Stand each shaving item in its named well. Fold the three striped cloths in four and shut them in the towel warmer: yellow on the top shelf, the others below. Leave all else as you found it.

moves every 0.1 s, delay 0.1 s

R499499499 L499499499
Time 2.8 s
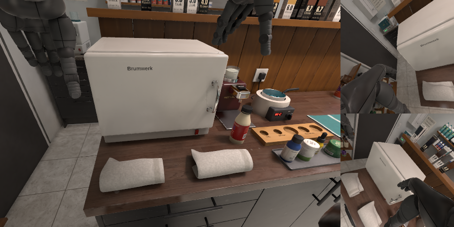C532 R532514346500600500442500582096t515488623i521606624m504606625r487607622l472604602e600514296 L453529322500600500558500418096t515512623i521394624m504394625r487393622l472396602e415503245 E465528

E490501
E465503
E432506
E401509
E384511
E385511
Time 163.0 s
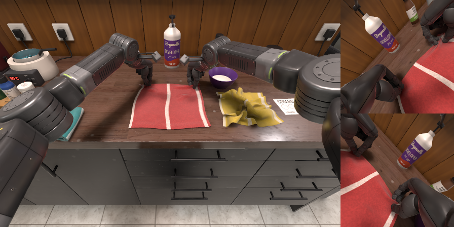C544 R520604405499600502470497595008t515533625i524556626m506556626r490540566l479539559e566545312 L470603405500600500470500405000t516456623i526454624m506454624r490457556l478458551e427562313 E500539

Rt500507499i500493498m500494499
Rt500503499m500494499
Ri499498499m500494499
Rt501509498i498497499m499496498
Rt502521493i497492497m499492495r500500498l500501498
Rt503530488i496486494m498488492r500500497l501500497
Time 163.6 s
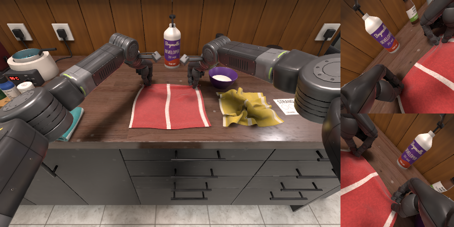C544 R520604405499600503470497595003t515534625i524551626m506552626r490540566l479539559e566545312 L470603405500600500470500405000t516456623i526454624m506454624r490457556l478458551e427562313 E500539

Rt504533486i495485494m498486492r500500497l501501497
Rr500500497l501501497
Rr500500497
Rt503532486i501484493r500500497l500500498
Rm497488493r500501497l500500498
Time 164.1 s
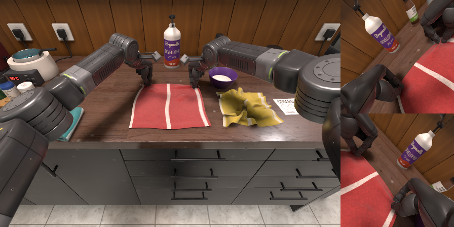C544 R521604405499600503470497595000t516535625i518550625m508549625r490540561l479540555e566545312 L470603405500600500470500405000t516456623i526454624m506454624r490457556l478458551e427562313 E500539

Rl500501498
Rm497487493r500501497l500501498
hold
Rr500501498l500501499
Rl500501499
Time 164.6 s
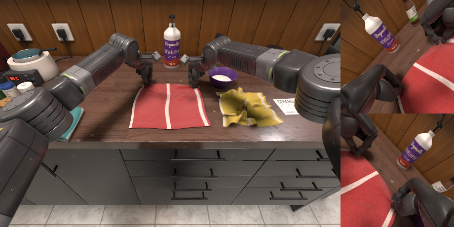C544 R521604405499600503470497595000t518536625i523551626m507548624r490541557l478541552e566545312 L470603405500600500470500405000t516456623i526454624m506454624r490457556l478458551e427562313 E500539

Rr500501499
hold
Rr499501500
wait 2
R500500497 L500495498
R500495496 L500490497500500499500
R500488494 L499485493502500499500
R500481492502500500500 L499482489504500498500e480495497
R501478489504500501500 L499482486506500498500
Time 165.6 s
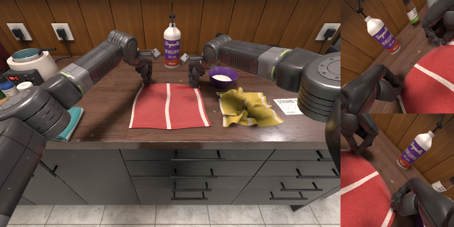C544 R521602403499600502470498595000t518537625i523551626m507548624r489543556l478542551e567543311 L470600404500600501470501405000t516456623i526454624m506454624r490457556l478458551e425562312 E500539

R502481486506500502500 L499484486507500498500
R502484485507500502500 L500486486507500497500
R502486485507500502500 L500487486507500497500
R502488487506500502500 L499488488506500498500
R501489489505500502500e510487492 L499490490505500499500
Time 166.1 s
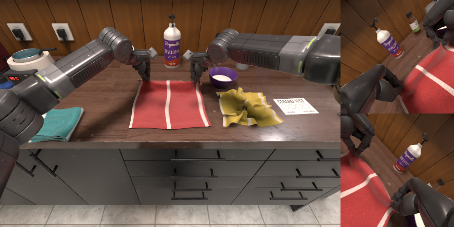C544 R521593398497599512470487595000t518537625i523551626m507548624r489543556l478542551e577534307 L470592398504599513471514405000t516456623i526454624m506454624r490457556l478458551e412561308 E500539

R501492491504500502500 L499492492504500499500
R500494493 L500494494
R500497496501500500500 L500497497501500499500
hold
hold
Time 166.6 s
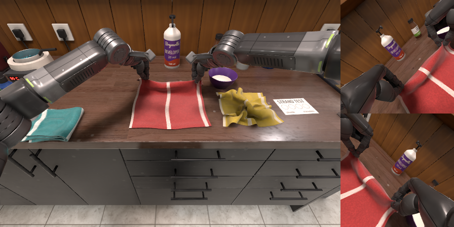C544 R522590395494598518471481594000t518537625i523551626m507548624r489543556l478542551e581530304 L470589396506598519471520406000t516456623i526454624m506454624r490457556l478458551e407562307 E500539

hold
hold
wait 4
R501497496503500501500 L500497495502500499500
R502496493505500502500 L500496491505500499500
R502495488507500502500 L499494486507500498500
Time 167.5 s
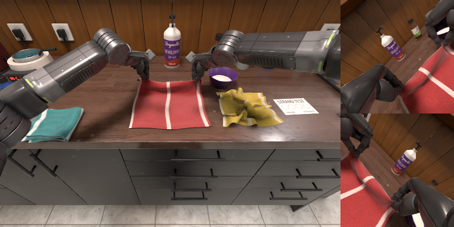C544 R522590394494598520471480593000t518537625i523551626m507548624r489543556l478542551e582529303 L470589395507598520471521407000t516456623i526454624m506454624r490457556l478458551e406562306 E500539

R501493486508500503500 L499493484509500498500
R501492483510500503500e523510492 L498492482510500497500
R502492483511500504500e527516491 L498493480511500497500
R503493482512500504500e526518491 L498493479511500496500
R502492482512500504500e524516490 L499493479512500496500
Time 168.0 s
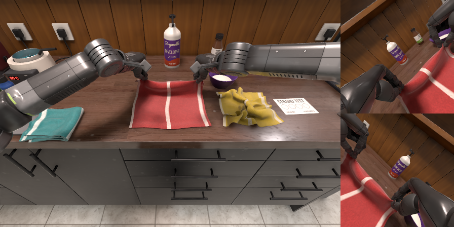C544 R522587388490593534472464589000t518537625i523551626m507548624r489543556l478542551e592531299 L470585388511593535473537411000t516456623i526454624m506454624r490457556l478458551e397566301 E500539

R501495481512500504500e521519492 L499496478512500496500
R501499480512499504500 L499500477512500497500
R501502479512499503500 L499502477511500497500
R501503478512500503500 L500503477511500496500e487516484
R501503477512500504500 L500503476512500496500
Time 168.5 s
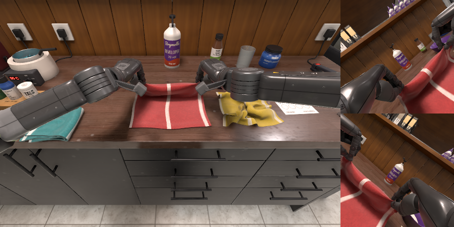C544 R523585380483583553475444579000t518537625i523551626m507548625r489543556l478542551e603541294 L469584378516583554475556421000t516456623i526454624m506454624r490457556l478458551e388573293 E500539

R501503477512500504500 L500505476512500496500
R501506477511500504500 L500507475512500497500
R501509476511500504500 L500511474511500497500
R501515474511500503500e508526492 L500516473510500497500
R500520473510500503500e506526493 L501521473509500497500
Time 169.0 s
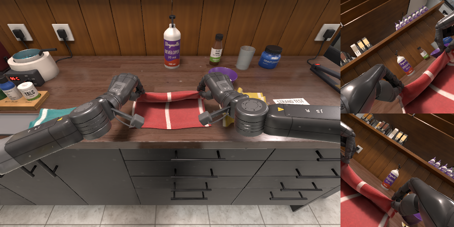C544 R523587369478570568480428567000t518537625i523551626m507548625r489543556l478542551e610555290 L469587367521569569480572434000t516456623i526454624m506454624r490457556l478458551e383584284 E500539

R500521476508500502500e505523494 L500520476508500497500
R500518481506500502500e503520495 L500517481506500498500
R500512486505500501500e502514496 L500512486504500499500
R500509490503500501500e502510497 L501509490503500499500
Re501505499 L500504494
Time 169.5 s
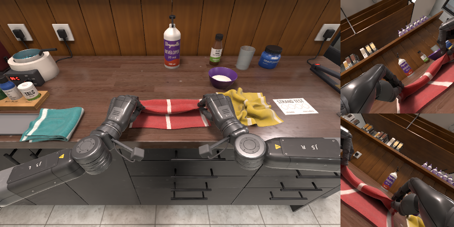C544 R523596359476559577483419556000t518537625i523551626m507548625r489543556l478542551e612566287 L470596356524559577483580443000t516456623i526454624m506454624r490457556l478458551e381595275 E500539

R500501498
hold
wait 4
L500500500
hold
R500499499501500500500 L500500499
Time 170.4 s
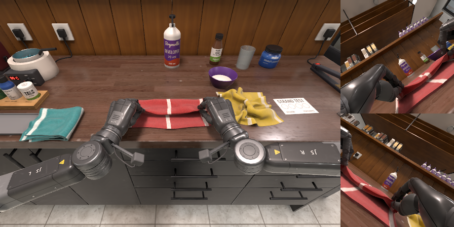C544 R523597358476558578483419556000t518537625i523551626m507548625r489543556l478542551e613567286 L470597355524558578483581444000t516456622i526454624m506454624r490457556l478458551e381596273 E500539

hold
hold
hold
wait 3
R500499497499499500500 L500499497499500501500
R500500495498499499500 L500499495498500501500
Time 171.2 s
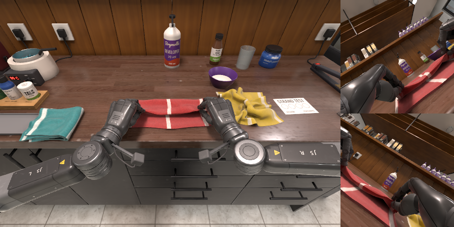C544 R523597358476558578483418555000t518537625i523551626m507548625r489543556l478542551e612567286 L470597355524558578483581444000t516456622i526454624m506454624r490457556l478458551e381596273 E500539

R501500494498500499500 L500499494498500501500
R500500494498500499500 L500500495498500501500
R500499494497500499500 L500500495498500501500
R500499495 L500500495498500500500e498494501
L500499496e498495501
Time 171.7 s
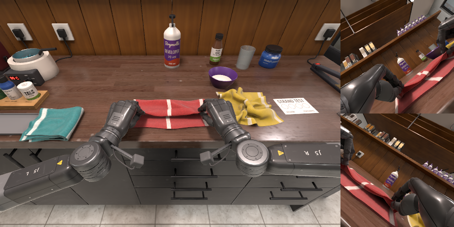C544 R524598355476562575481421559000t518537625i523551626m507548625r489543556l478542551e613566286 L470598353523562575482579441000t516456622i526454624m506454624r490457556l478458551e380595273 E500539

R500500498499500500500 Le499498500
hold
L500499499
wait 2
Rt500527488i497486494m498492494l500500501 Lt502481491i495508496m499509494r500500501l500500501
Rt499511495i500499499m499504498r500499504 Lt500496498i498497500m500495499r500501502l500500503
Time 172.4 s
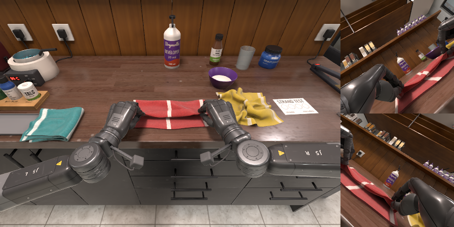C544 R524598355476563574481422560000t518537625i523551626m507548625r489543556l478542551e613566285 L470598352523562575482578441000t516456623i526454624m506454624r490457556l478458551e380594273 E500539

Rt498492499i501514500m500518501r501497506l501499504 Lt499514501i499482501m501480501r500501505l501502507
Rt497485499i500518499m501521501r500499505l501498505 Lt499521502i498477501m500480501r500502505l500502504
Rt497482500i499518498m501519501r500500502 Lt500521502i500482500m500480501l500501502
Rt499490500i499509499m500508500r500500502 Lt500511501i499490500m500491500r500500502l500500502
Rr500500502l500500502 Lr500500502
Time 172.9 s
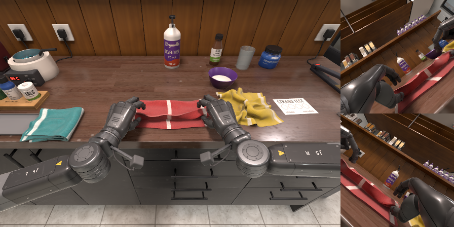C544 R524598355476562574481422560033t515523624i523571625m506571625r490541562l478540556e614566285 L470598352523562575482578441030t515476624i524431625m506431625r490459562l478460556e380594273 E500539

Rt500500501i500499501r500500502 Lr500500502
Rt500501501r500500502l500500502 Lr500500502l501500501
Rt501507500i500499500m500498500r500499502l501499502 Lr500500502
Rt501515497i500495499m500494499r500500499l501500499 Ll500500501
Rt501515496i500494498m500493498r500500497l501500497 Lr500501501l500501501
Rt500507498i500496499m500495499 Lr500501501
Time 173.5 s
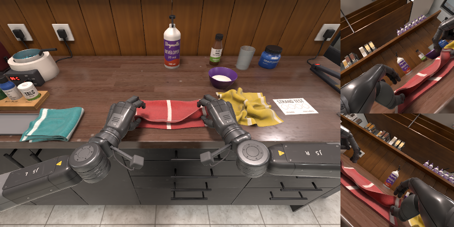C544 R524598355476562574481422560026t516529624i523570625m506569625r490540565l479539559e614566285 L470598352523562575482578441034t515478624i523429625m506429625r490459565l479460559e380594273 E500539

Rt500499500i500499500m500499500r500500497l500500498
Rt499495502i500501501m500501501r500500497l500500498
hold
Rt500497502r500501499l500501499
Rr500501500
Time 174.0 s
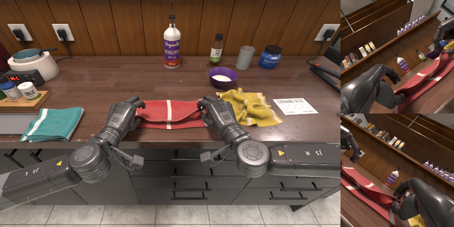C544 R524598355476562574481422560019t515532623i523567625m506566624r490540560l479540555e614566285 L470598352523562575482578441034t515478624i523429625m506429625r490460566l478461560e380594273 E500539

Rr500500502l500500501
Rl501499502
Rm500500501r500500502l501499502
R500498499499500499500t500499500r500500502l500499502 L500499499499500501500
R500498500497500499500 L500499499497500501500
R500497501495500498500l500500501 L500498498495500502500
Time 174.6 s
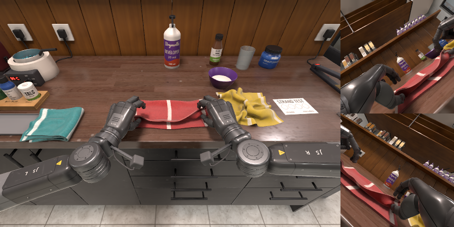C544 R524598355477563574481423560021t515530624i523567625m506566625r490541563l479539557e614565286 L470598352523563574481578440034t515478624i523429625m506429625r490460566l478461560e380594274 E500539

R500497501493500498500r500500501 L500498498494500502500
R499497501491500497500l501500501 L500498498493500502500
R499497501490500497500 L500499498492500503500
R499496502490500497500 L500499498491500503500
R500496502490500497500e497481504 L500498498491500503500
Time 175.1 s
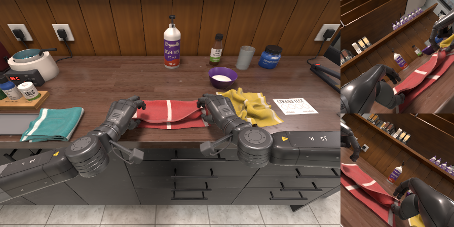C544 R524598356480574564478433571022t515530624i523567625m506566625r490541564l479539558e613560286 L470598351520572566478569431034t515478624i523429625m506429625r490460566l478461560e380590276 E500539

R500497502490500497500e497479504 L500498498491500503500
R500497501490500496500 L500499498491500503500
R500496502490500496500 L500499498491500503500
R500497501489500497500 L500499498491500502500
R500499500489500497500 L500498498491500503500
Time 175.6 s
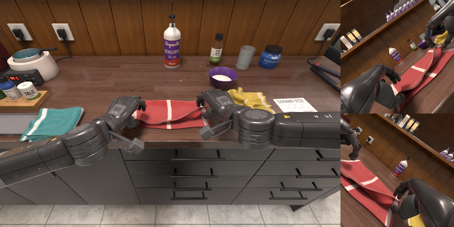C544 R524597356485586549474448582022t515530624i523567625m506566625r490541564l479539558e611551288 L469599350516583553475556421034t515478624i523429625m506429625r490460566l478461560e380585281 E500539

R500501499490500496500r500500501 L500498497491500503500
R500502499490500496500 L500498496492500503500
R500502499490500497500 L499499495492500503500e502488507
R500501499490500497500 L500499495491500502500
R500501498490500497500 L499499495491500503500
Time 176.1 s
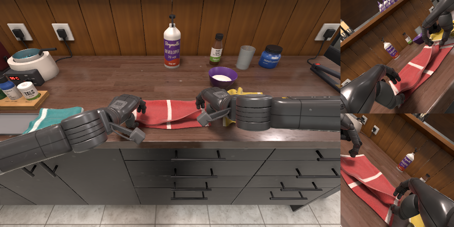C544 R524599356490594533472466590022t515530624i523567625m506566625r490541565l479539558e609544290 L469599348512591540473542413034t515478624i523429625m506429625r490460566l478461560e382580285 E500539

R500502498489500497500 L500499494491500503500
R500502498490500497500 L500499494491500503500
R501502492491500497500 L500499492491500502500
R501501485492500497500e497489499 L500499489491500503500
R502500476494500498500 L499498483491500503500
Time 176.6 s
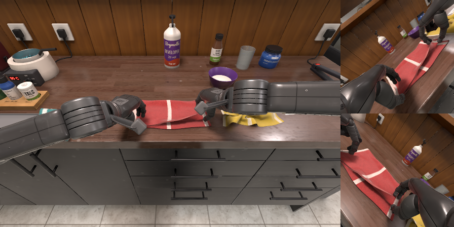C544 R524601353495599516470483594022t515530624i523567625m506566625r490541565l479539558e605539291 L469599345508597525472526408034t515478624i523429625m506429625r490460566l478461560e383576288 E500539

R502498471496500498500t500497500m500501500r500500501l500500501 L499497478491500503500
R502493472498499499500t500493500i500504500m500505500 L500490482493503502500
R502487476498498499500l500500501 L502483489495506502500
R503480485498496500500 L502478496497508502500
R504474491499494500500e508486486 L502476499497508501500e500483503
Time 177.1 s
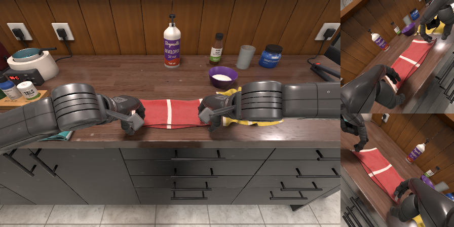C544 R525597340497599510468489594032t515524624i523570625m506570625r490541566l479539559e608535288 L469595337504599513466514407034t515478624i523429625m506429625r490460566l478461560e384572290 E500539

R504473495500494500500 L501478500498508501500
R503475496500495500500 L501481500498507501500
R502482497500496500500 L501487500499505500500
R501486498500497500500 L501489500499503500500
R501493499
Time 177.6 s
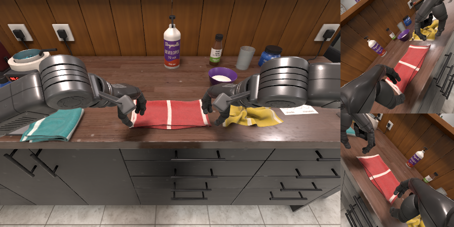C544 R527587339496599510460489591033t515523624i523571625m506571625r490541566l479539559e612531282 L470586338504599509455510411034t515478624i523429625m506429625r490460566l478461560e384566292 E500539

L500497499500501500500
hold
hold
R504497499 L504498501500502500500
R509495500 L508498503500505500500t500492499i500504500m500503500r500500499
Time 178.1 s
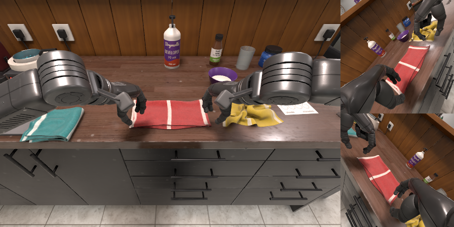C544 R527586339496599509459490591033t515523624i523571625m506571625r490541566l479539559e612530281 L470586338504600509454510412034t515478624i523429625m506429625r490460566l478461560e384566292 E500539

R515492502499500500500 L513498506499509501500t500498500i500502500m500501500r500500501
R519491503 L516498508499512501500t500493499i500504500m500503500r500500499
R523490503499500499500 L518498509499513501500t501485496i499508498m500508498r500500497l501499498
R525489503 L519498510499514501500t500501500i501500500m500501500r499500500l501500500
R525488504499500499500 L520498510499515501500i501497500m500498501r500500501l500500501
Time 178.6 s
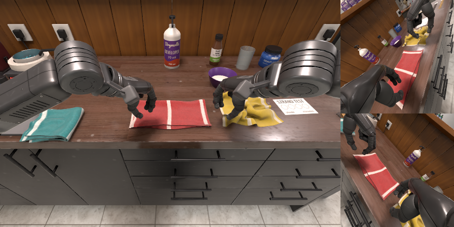C544 R536582340497600508459491591033t515523624i523571625m506571625r490541566l479539559e616532276 L477585342504600506438507422014t516465622i523436624m506435624r490460564l479461558e389566296 E500539

R525489504e509501485 L520498511499515501500r500500502
R525489504499500499500 L520498511499515501500
R524488503499500499500 L520497511499515501500
R524489503 L520497510499515500500
R525489504499500500500 L521498510499515500500
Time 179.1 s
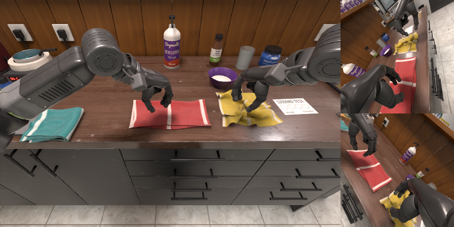C544 R549577343498600506459493591033t515523624i523571625m506571625r490541566l479539559e621533268 L488584347503600503420504441027t515474624i524431625m506432625r490460566l478461560e398566302 E500539

R525488504498500499500 L524500511499515501500
R525488504 L527501512500515501500
R524489504499502499500 L529503513500515501500
R525490504499503500500 L530504514500516501500
R524489505499503499500 L531505513500516501500
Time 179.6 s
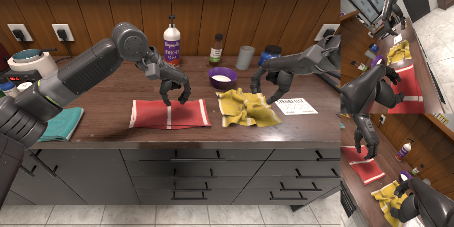C544 R562572345498600504461496592033t515523624i523571625m506571625r490541566l479539559e624536263 L501586354502600501407502464027t515474624i524431625m506432625r490460566l478461560e413565309 E500539

R524489505499502499500 L531504513500515500500
R524489504499502499500e501498495 L531504513501514500500
R524489504498503499500 L530505513501514500500
R524489504499503499500 L527511512500514501500
R523489504499503499500 L523517510500511500500
